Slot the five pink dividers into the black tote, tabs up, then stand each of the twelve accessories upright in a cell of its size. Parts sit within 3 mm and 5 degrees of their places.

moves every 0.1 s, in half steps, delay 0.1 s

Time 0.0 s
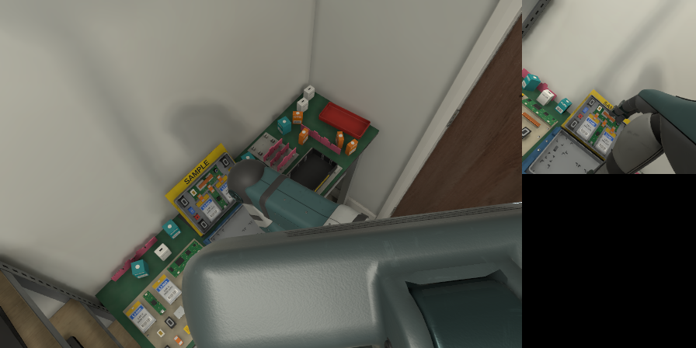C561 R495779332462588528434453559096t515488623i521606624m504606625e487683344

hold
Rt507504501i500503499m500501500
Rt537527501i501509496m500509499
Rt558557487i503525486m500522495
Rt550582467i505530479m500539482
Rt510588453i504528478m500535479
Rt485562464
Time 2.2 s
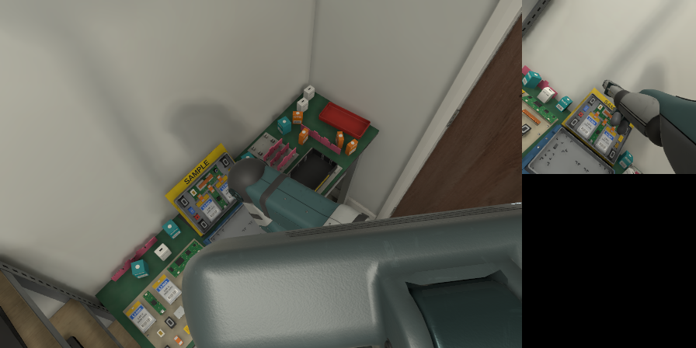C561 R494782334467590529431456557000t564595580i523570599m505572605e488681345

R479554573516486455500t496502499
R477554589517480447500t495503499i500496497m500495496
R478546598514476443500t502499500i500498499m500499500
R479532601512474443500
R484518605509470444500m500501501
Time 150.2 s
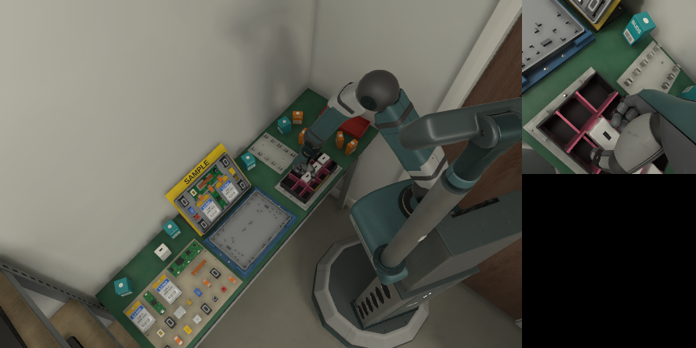C561 R533820420539586466434552555027t518527623i523566596m505572602e564681402

hold
Rt499498500
Rt499497501
hold
Rt499497501
Rt499497501
hold
R499498502t500498500
R497488508500498500500t500499500
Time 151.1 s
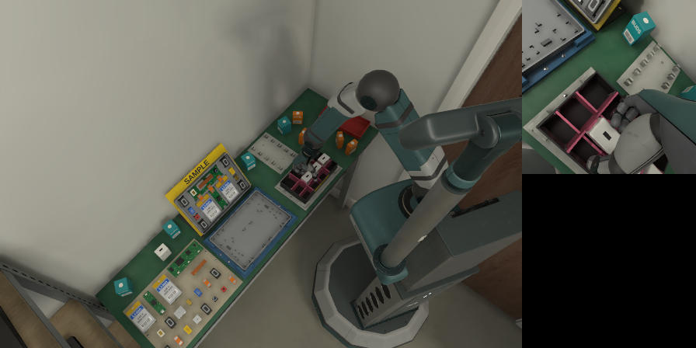C561 R533820420539586466434552555036t515518624i523566596m504573602e564681402

R491474518501490498500
R482450546501472496500
R472434573502458494500
R473444571502460494500
R483468549499470496500
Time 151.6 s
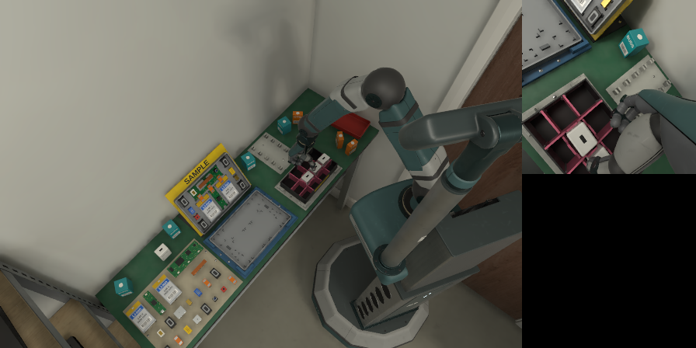C561 R529809431548585477425553540037t515518624i523566596m504573602e568678402

R491488525501484498500
hold
hold
hold
Rt530517498i500512507m500509507
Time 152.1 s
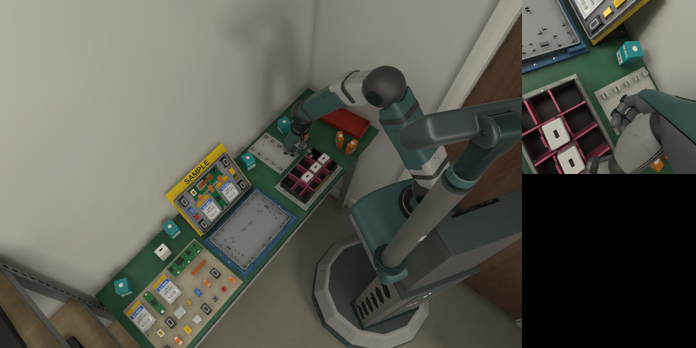C561 R527807436551584482422554533037t515518624i523566596m504573602e568679403

Rt550539485
Rt549559467i500510505
Rt519564458i500506503m500504504
Rt501545467
Rt494521484
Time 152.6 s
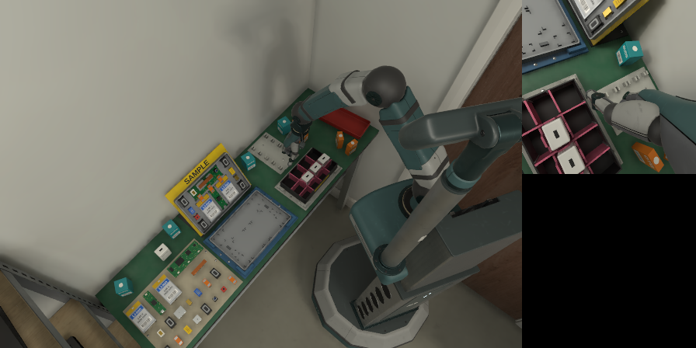C561 R527807436551584482422554533000t569589585i523580605m504583611e568679403

Rt495507494
Rt497502499
hold
R499498502500498500500i500487493m500486492
R497498508500494500500
R492500523501486498500i500488492m501487491
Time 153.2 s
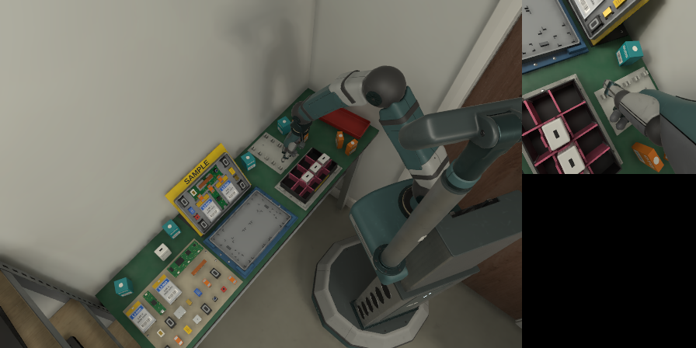C561 R527807436551584482422554532000t564596579i523573601m504576607e568679403

R485500543499474496500i500497498m500497498
R478500556499466496500t498501500i500497498m500497497
R477500560499464496500t500499500i500499499m500498499
R482500551501470498500t501500500
R489500532501480498500
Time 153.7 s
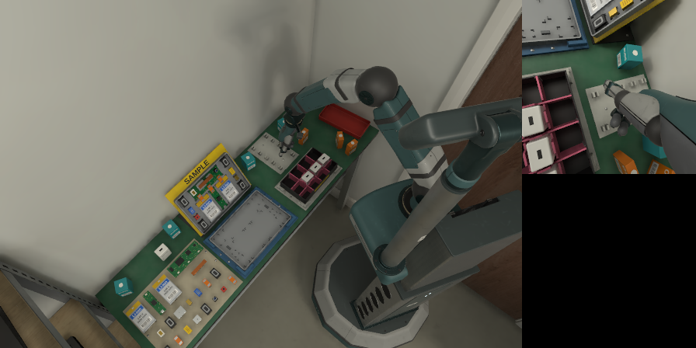C561 R523806449557582496418557512000t563596579i523565596m505567601e564686409

R495500515500490500500
R499500504500496500500
hold
hold
Rt518478509
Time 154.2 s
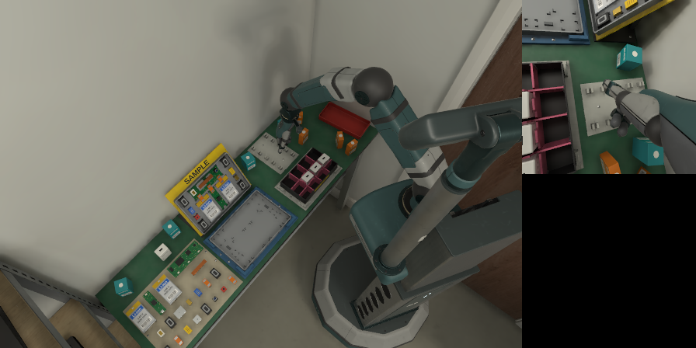C561 R522807452557582500418557506000t565596580i523565596m505567601e563687410

hold
Rt515478509
Rt509478509
Rt508478508
Rt506477507
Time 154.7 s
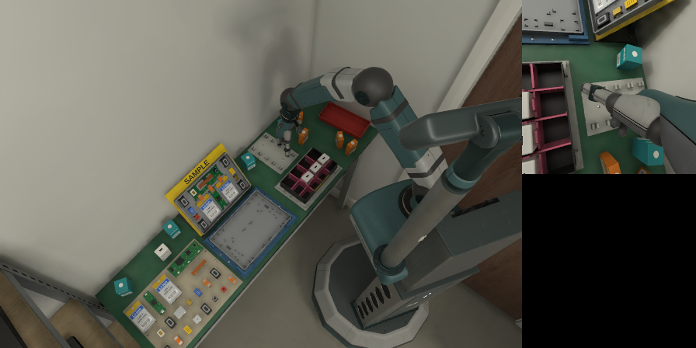C561 R522807452557582500418557506000t586563594i523565596m505567601e564687410

Rt503475508
Rt502472507
Rt501472505
Rt496474506
Rt493476506
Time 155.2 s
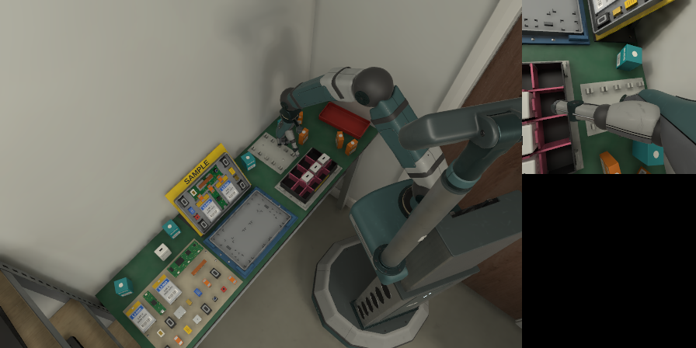C561 R522807452557582500418557506028t589523604i523565596m505567601e564687410

Rt490476505
Rt489477504
R499500504500498500500t487479503
R497500509500494500500t486486504
R493500521501486498500t485492505
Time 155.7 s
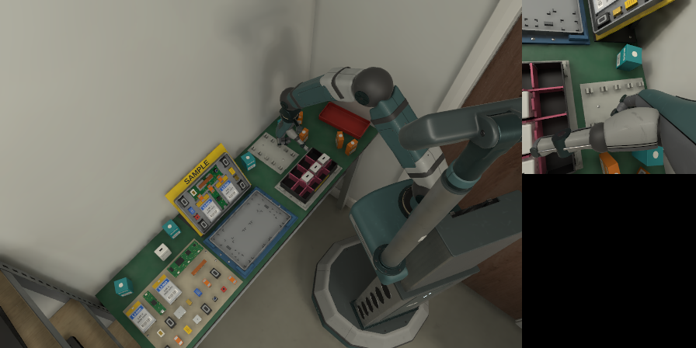C561 R521806453557582501418557505061t570490611i523565596m505567601e563687410

R489500532499478497500t485496506
R485500542499472497500t483498506
R485502548501468498500t482499505
R484502552501468498500t483500504
R484500552499468497500t482500503
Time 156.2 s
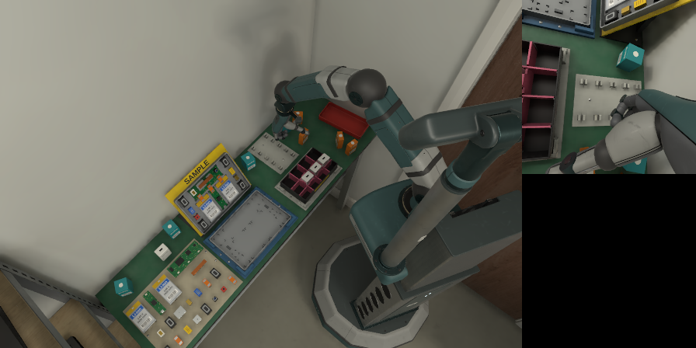C561 R518807464557581515421559484064t544487620i523565596m505567601e561694415

R482500551499466497500t479500503
R483500549499466497500t477501502
R483500549499466497500
R485504550498468499500
R486522546500470500500
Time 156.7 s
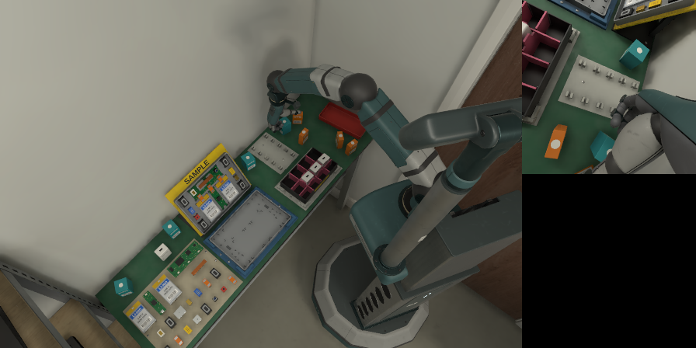C561 R513807478552580530430560461063t516487623i523565596m505567601e558704421

R489538538500474500500
R491540526500482500500
R495530515500490500500
R498516506500496500500
hold
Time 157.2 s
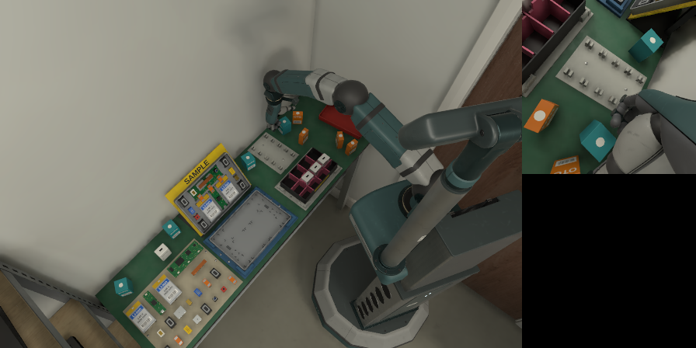C561 R511815484548580537437560451063t516488623i523565596m505567601e556714425

hold
hold
Rt499513502
Rt499514502
Rt499514501
Rt500511500
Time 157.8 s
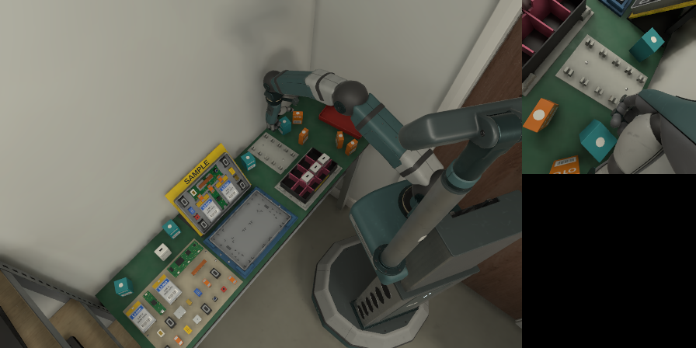C561 R511815484548580537437560451050t515501625i523565596m505567601e556714425

hold
hold
hold
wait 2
R502516501t500499500
R504534501500498500500
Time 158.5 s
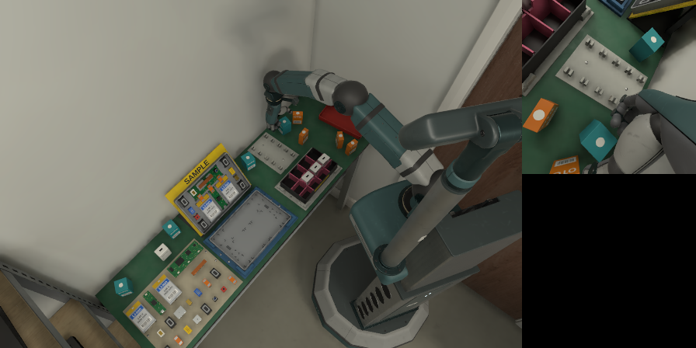C561 R511815484547580537437560451043t515508625i523565596m505567601e556715425

R502542501
R502538501
R504524501
R507514505500502500500
hold
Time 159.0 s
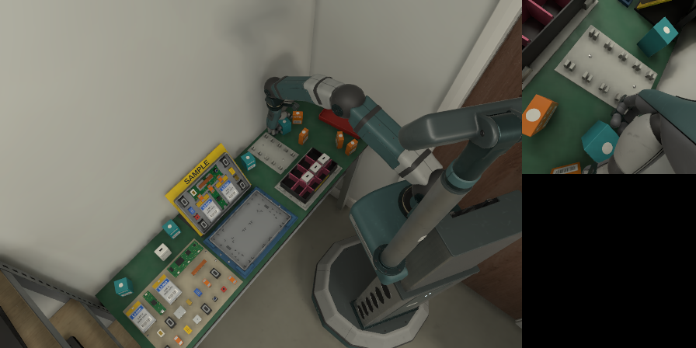C561 R512823484547580537437560451043t515508625i523565596m505567601e555720426

hold
R500500500
hold
Rt500509500
Rt497508500
Rt496508500
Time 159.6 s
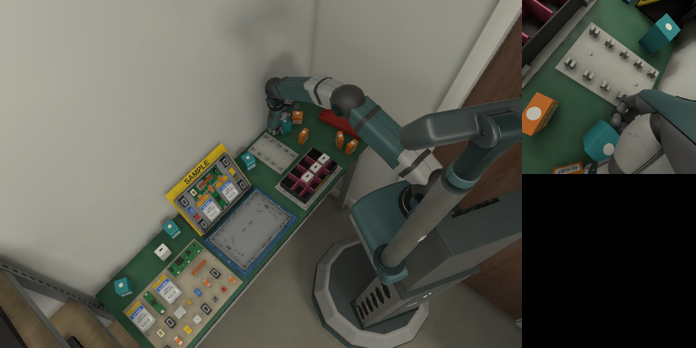C561 R512824485548580537437560451038t514513625i523565596m505567601e555720427

Rt497510499
Rt496510499
hold
hold
Rt500508499
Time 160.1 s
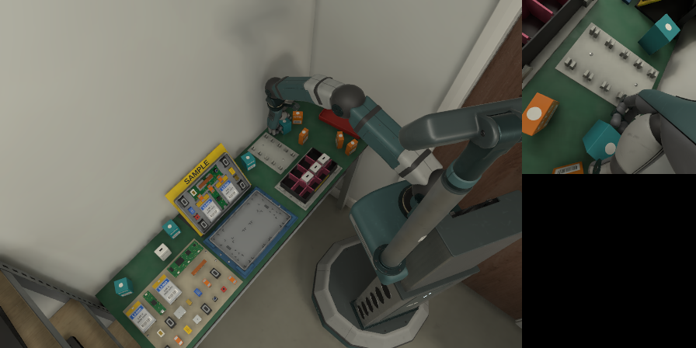C561 R512824485548580537437560451036t510516625i523565596m505568601e555720426

Rt502507499
hold
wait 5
R500498500
hold
R500494500
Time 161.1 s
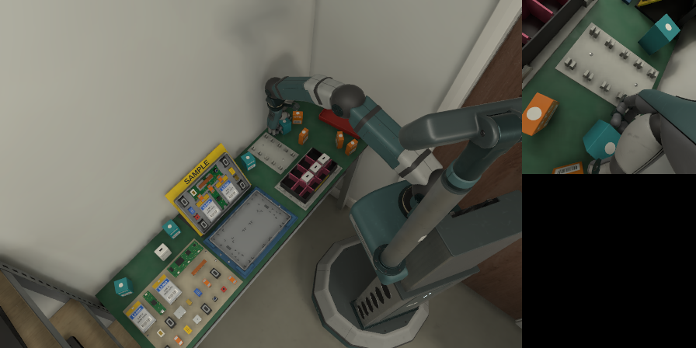C561 R512824485548580537437560451036t512516624i523565596m505568601e555720426

R500492500
R500486500
R502480501
R503458499
R504436495500504500500
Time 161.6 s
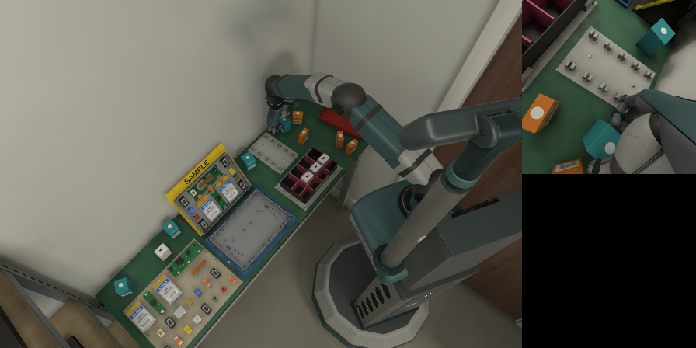C561 R512819485548580537437560451036t512516624i523565596m505568601e556716426

R510424484500516500500
R521428469500532500500
R537448449500554500500
R549470433498572499500
R556488424498582499500
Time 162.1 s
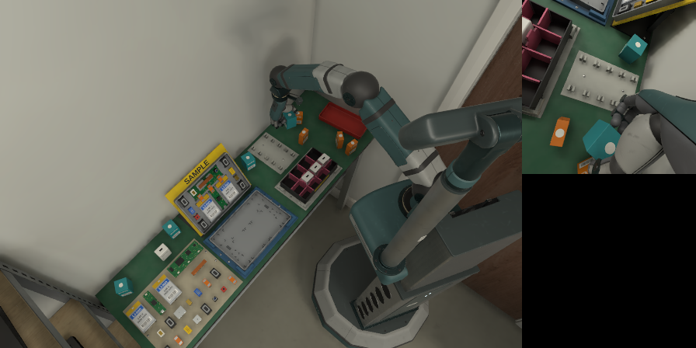C561 R519804474557580518423560477036t512516624i523565596m505568601e562698420

R559496423498586499500
R560498421498588499500
R559500423499586497500
R557502429499578497500
R549506439500568500500
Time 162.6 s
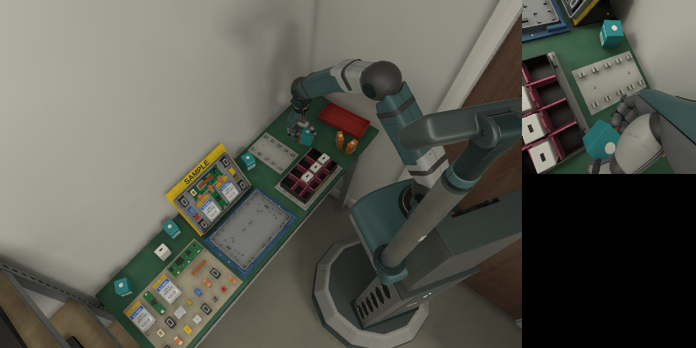C561 R535804453554579473429561535036t512516624i523565596m505568601e571683412

R534510459500546500500
R518514479498526499500
R506510494
R501504498
R501500498500500500500
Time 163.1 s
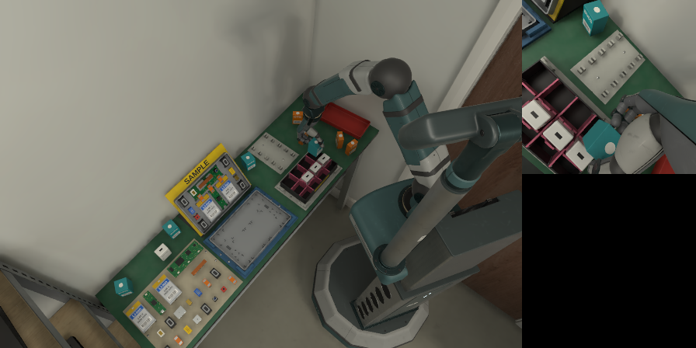C561 R539806446547579461439561550036t512516624i523565596m505568601e573680410

hold
R499502502
R499510502
R500520500
R500526500
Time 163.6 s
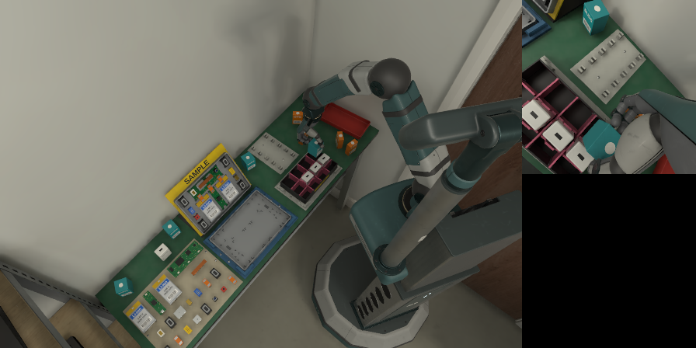C561 R539808446547579461439561550036t512516624i523565596m505568601e572682411

R499528502
R500524500
R501520498
R501522498500498500500
R500526500498498499500
